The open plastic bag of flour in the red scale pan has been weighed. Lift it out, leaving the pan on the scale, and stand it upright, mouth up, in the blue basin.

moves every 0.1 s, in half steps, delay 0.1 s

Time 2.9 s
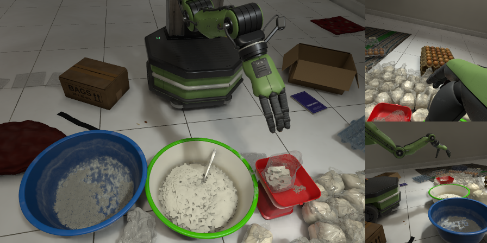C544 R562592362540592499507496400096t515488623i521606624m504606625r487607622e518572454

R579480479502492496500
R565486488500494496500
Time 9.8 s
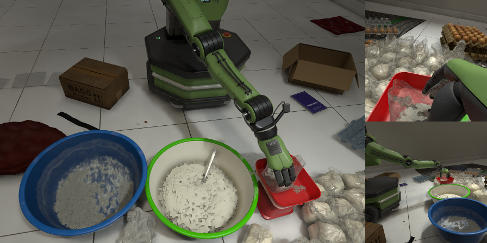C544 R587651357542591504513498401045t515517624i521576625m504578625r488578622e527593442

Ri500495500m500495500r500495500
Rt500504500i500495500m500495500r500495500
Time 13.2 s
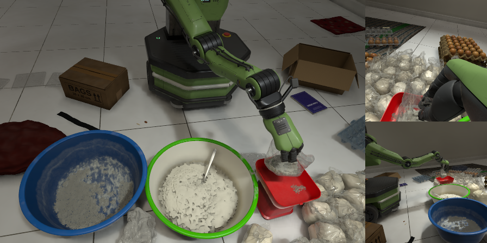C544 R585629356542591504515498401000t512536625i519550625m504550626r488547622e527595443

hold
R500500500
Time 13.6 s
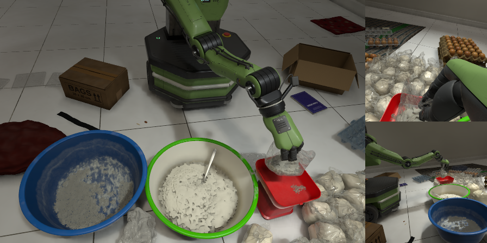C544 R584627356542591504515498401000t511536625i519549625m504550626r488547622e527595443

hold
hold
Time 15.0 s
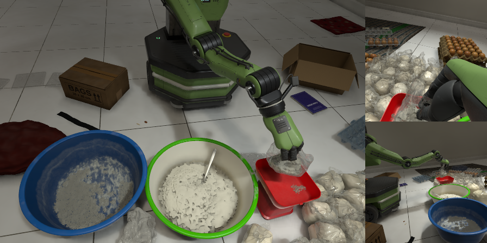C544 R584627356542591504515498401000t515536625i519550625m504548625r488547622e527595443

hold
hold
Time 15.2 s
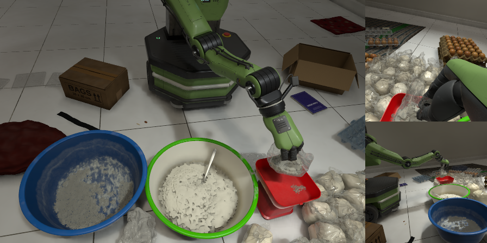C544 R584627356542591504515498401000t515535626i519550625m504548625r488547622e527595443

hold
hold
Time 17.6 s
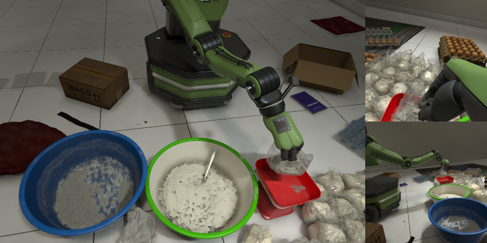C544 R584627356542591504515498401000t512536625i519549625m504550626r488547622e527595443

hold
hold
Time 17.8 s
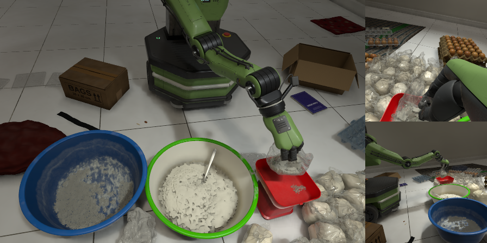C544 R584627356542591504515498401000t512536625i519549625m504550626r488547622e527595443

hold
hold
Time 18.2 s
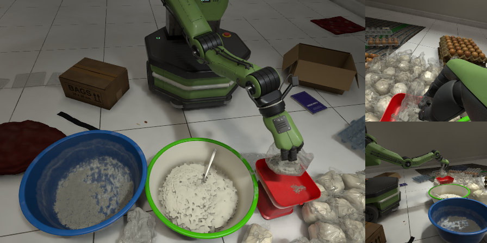C544 R584627356542591504515498401000t512536625i519549625m504550626r488547622e527595443

hold
hold
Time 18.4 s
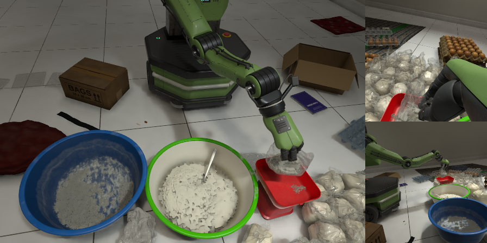C544 R584627356542591504515498401000t512536625i519549625m504550626r488547622e527595443

hold
hold
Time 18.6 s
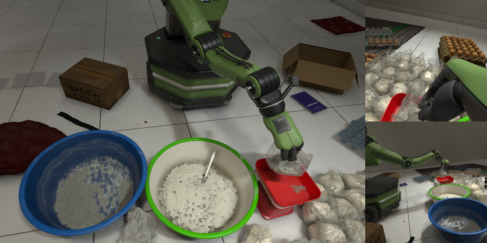C544 R584627356542591504515498401000t512536625i519549625m504550626r488547622e527595443

hold
hold
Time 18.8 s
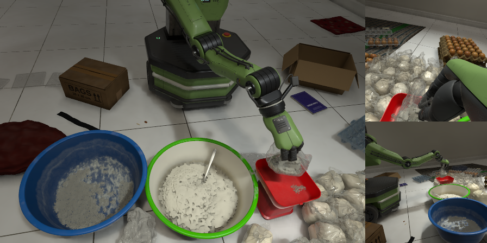C544 R584627356542591504515498401000t512536625i519549625m504550626r488547622e527595443

hold
hold
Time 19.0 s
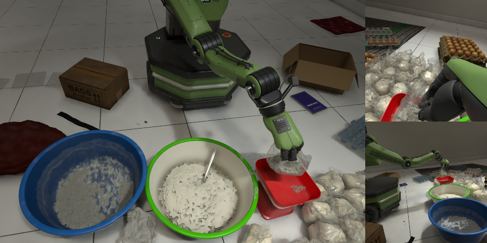C544 R584627356542591504515498401000t512536625i519549625m504550626r488547622e527595443

hold
hold
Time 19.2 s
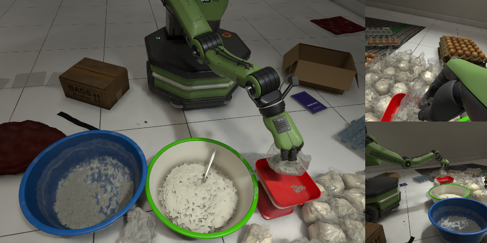C544 R584627356542591504515498401000t512536625i519549625m504550626r488547622e527595443

hold
hold
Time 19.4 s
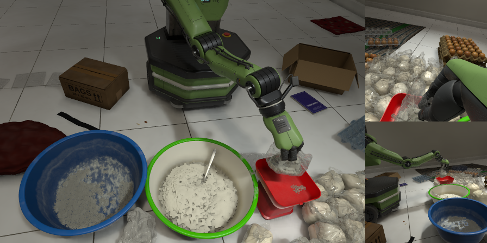C544 R584627356542591504515498401000t512536625i519549625m504550626r488547622e527595443

hold
hold
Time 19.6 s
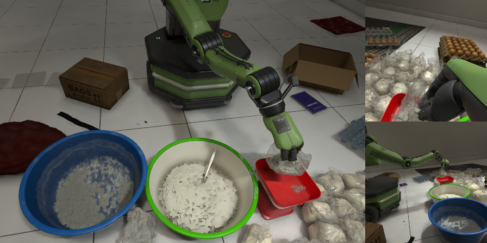C544 R584627356542591504515498401000t512536625i519549625m504550626r488547622e527595443

hold
hold
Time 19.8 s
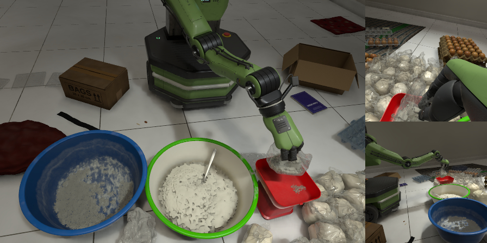C544 R584627356542591504515498401000t512536625i519549625m504550626r488547622e527595443

hold
hold
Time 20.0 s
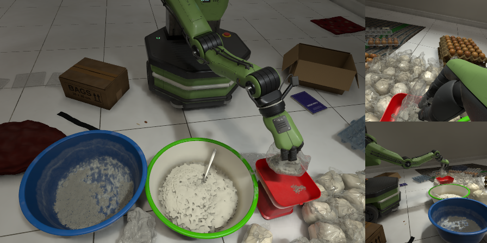C544 R584627356542591504515498401000t512536625i519549625m504549626r488547622e527595443

hold
hold
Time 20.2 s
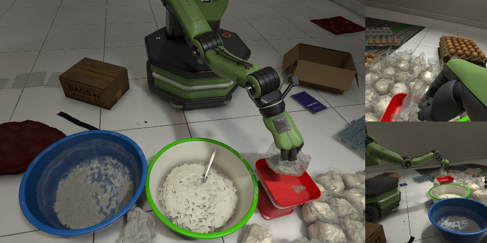C544 R584627356542591504515498401000t512536625i519549625m504549625r488547622e527595443

hold
hold
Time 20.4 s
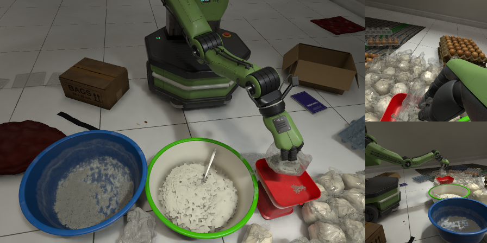C544 R584627356542591504515498401000t512536625i519549625m504549625r488547622e527595443

R482498503500502500500
R464496506500506500500
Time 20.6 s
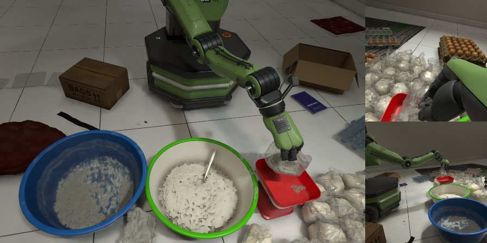C544 R584627356542591504515498401000t512536625i519549625m504549625r488547622e527595443

R445494507500508500500
R433494508500510500500
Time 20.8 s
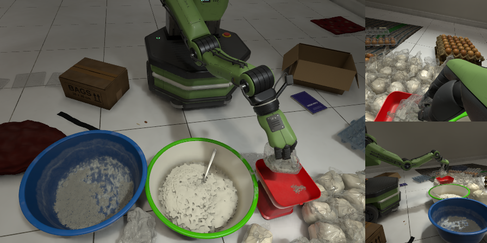C544 R579626357542591503512498401000t513535625i519549625m504548625r488547622e526598445

R419494511500514500500
R407494512500518500500
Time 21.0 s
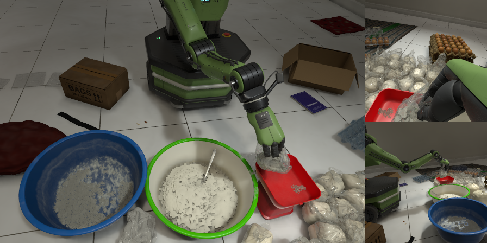C544 R571626358542591501508498400000t514536625i519550625m504548625r488547622e523603447

R399494514502520500500
R395496514502522502500
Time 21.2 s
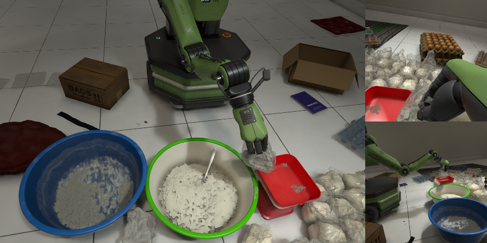C544 R560625359543590498500497400000t514536625i519550625m504547624r488547622e519608449

R393496513502524502500
R393498513504524502500
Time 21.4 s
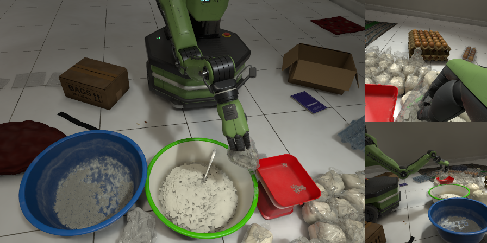C544 R549625361542591495492498400000t514536625i519550625m504547624r488547622e513613451

R393498513504526502500
R393500513504528502500
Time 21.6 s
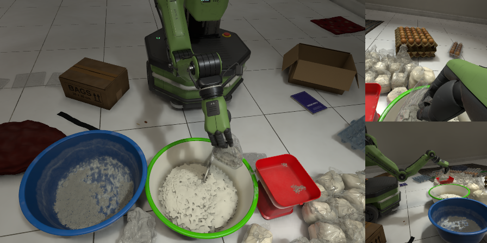C544 R540624362541591492485499401000t515535626i519550625m504547624r488547622e507617452

R393502513504528504500
R393502513504530504500
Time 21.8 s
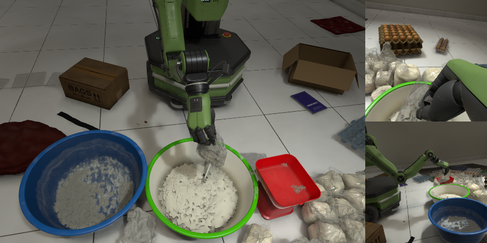C544 R525624363539591488472500404000t516536625i519551626m504546624r488547622e500619454

R393502513506532502500
R393504513506532502500
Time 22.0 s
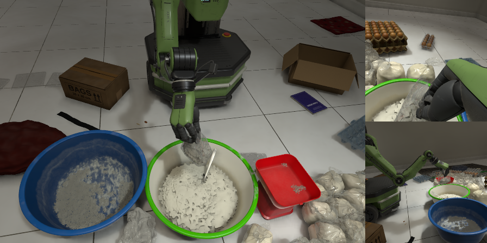C544 R514625365536592485461501408000t517537625i519551626m504546624r488547622e493621455

R393504513504534502500
R395504514504534502500
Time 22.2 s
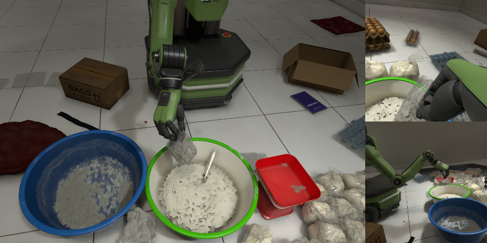C544 R505625366534593484452502412000t516537625i519551626m504546624r488547622e485622456

R415504511502530502500
R435504508502524500500
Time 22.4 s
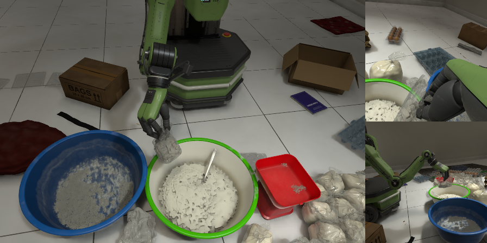C544 R493626367531593480441503419000t516537625i519551626m504546624r488547622e477622457

R443502509502520500500
R445500507502520502500
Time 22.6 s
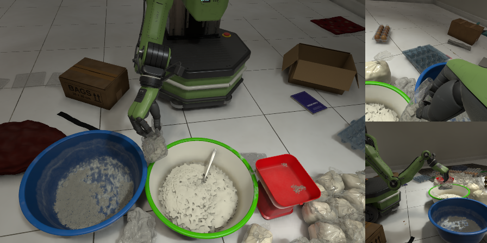C544 R485626368529593478432503426000t517537625i519551626m504546624r488547622e473622458

R445502507502520502500
R445502509500520500500
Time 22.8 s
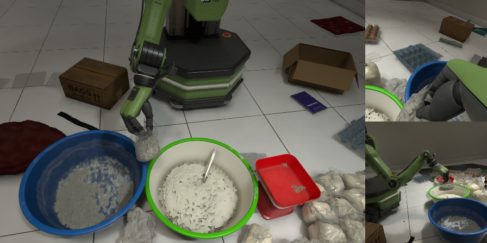C544 R479626369527593476427503432000t517537625i519552626m504546624r488547622e469621458

R447502509500520500500
R447502507500520500500
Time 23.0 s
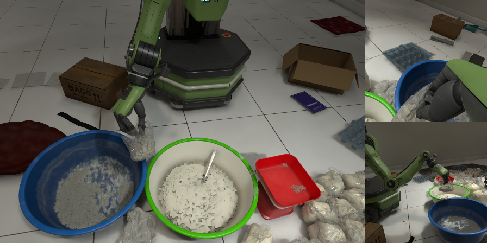C544 R473627370525593474422503437000t517537625i519552626m504546624r488547622e465621459

R445504507500522500500
R445506509500522500500
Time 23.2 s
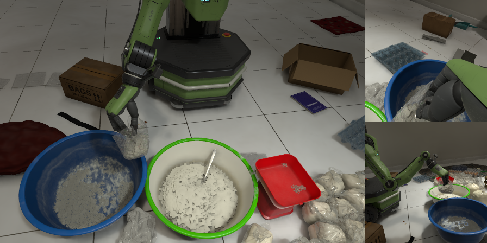C544 R467627370523593472417503444000t517537625i519551626m504546624r488547622e461620460

R447506509500522502500
R445510509500522502500
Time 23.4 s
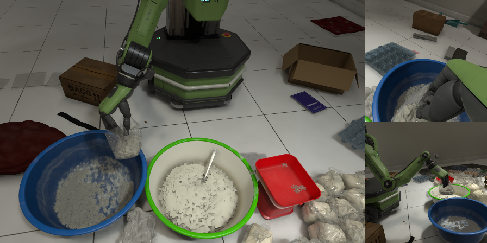C544 R461628371520593470413503451000t517537625i519551626m504546624r488547622e458619461

R433528508500526500500
R427550510500526500500
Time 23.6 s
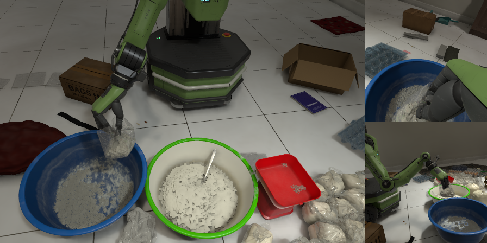C544 R455629372518593468409503459000t517537625i519551626m504546624r488547622e454618462

R439570510500518502500
R457582507
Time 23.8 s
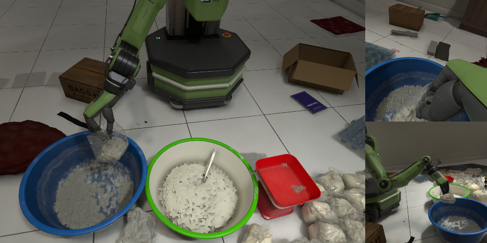C544 R447636373515593467406503467000t517537625i519552626m504546624r488547622e450618464

R478586503500496500500
R492582502500490500500
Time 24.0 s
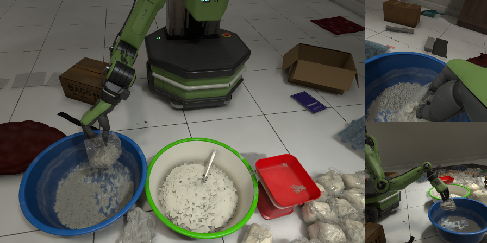C544 R443646373514593467405503468000t517537625i519552626m504546624r488547622e449619468

R498576502500488500500
R498570502500488502500
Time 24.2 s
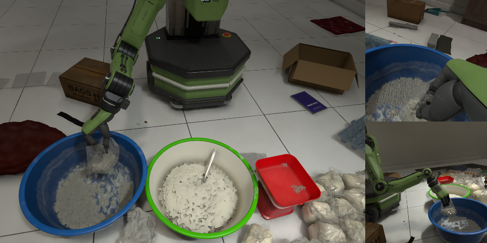C544 R443655373516593468407503464000t517537625i519552626m504546624r488547622e449620471

R498562500500488502500
R500558500500488500500
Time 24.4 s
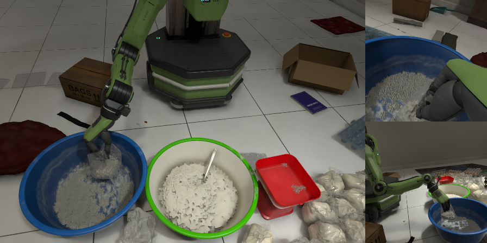C544 R443660373517593469408503461000t517537625i519552626m504546624r488547622e450622473

R502552500500490500500
R500544500500492500500
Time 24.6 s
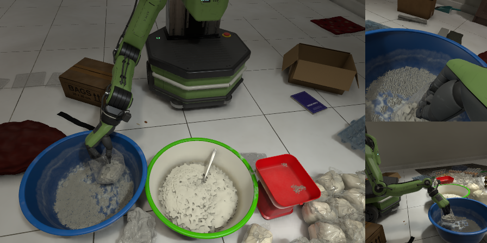C544 R443669373518594470410503456000t517537625i519552626m504546624r488547622e451623474

R498538500498494500500
R498532500498494500500
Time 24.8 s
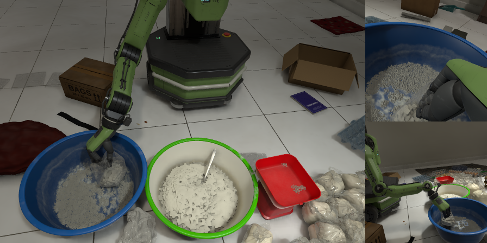C544 R443673373519594470412503453000t517537625i519552626m504546624r488547622e452624474

R500526500500496500500
R500520500500496500500i501483493
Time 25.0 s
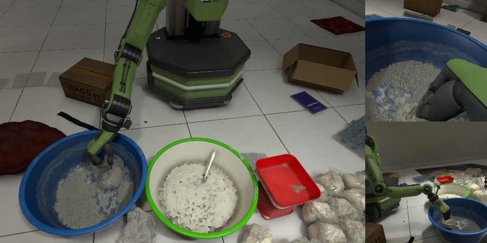C544 R443677373520593470413503451000t517537625i518552626m504546624r488547622e452624474

hold
R500502502
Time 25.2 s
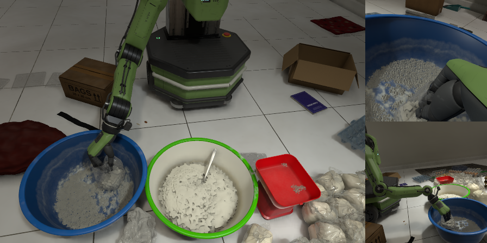C544 R443678373520593470413503450000t517537625i518552626m504546624r488547622e453624474

hold
hold
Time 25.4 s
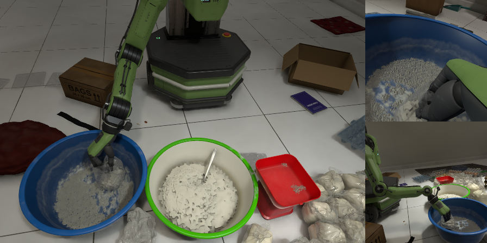C544 R443679373520593470414503450000t517537625i519552626m504546624r488547622e453624474

hold
hold
